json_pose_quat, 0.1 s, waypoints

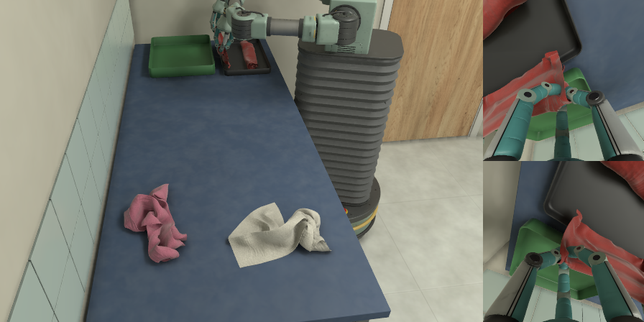R 649 -219 108, 24 9 -97, -36 93 -1, 1, tips 0 -4 147, 8 8 146, -8 5 148. L 567 10 108, 25 9 -97, -35 94 0, 2, tips 0 5 146, 11 -6 145, -5 -6 148. Base. Camera 82 1796 874, 17 -78 -61, -98 -21 0
{"right": {"position": [0.649, -0.219, 0.108], "rotation": [0.129, -0.181, 0.975, 0.020], "gripper": 0.001, "thumb": [0.000, -0.004, 0.147], "index": [0.008, 0.008, 0.146], "middle": [-0.008, 0.005, 0.148]}, "left": {"position": [0.567, 0.010, 0.108], "rotation": [0.130, -0.175, 0.976, 0.022], "gripper": 0.002, "thumb": [0.000, 0.005, 0.146], "index": [0.011, -0.006, 0.145], "middle": [-0.005, -0.006, 0.148]}, "base": [0.000, 0.000, 0.000]}

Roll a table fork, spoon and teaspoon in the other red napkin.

{"right": {"position": [0.648, -0.218, 0.104], "gripper": 0.052, "thumb": [0.000, 0.030, 0.118], "index": [-0.031, -0.018, 0.106], "middle": [0.033, -0.018, 0.104]}, "left": {"position": [0.567, 0.011, 0.104], "gripper": 0.049, "thumb": [0.000, -0.026, 0.120], "index": [-0.027, 0.016, 0.109], "middle": [0.035, 0.020, 0.102]}}
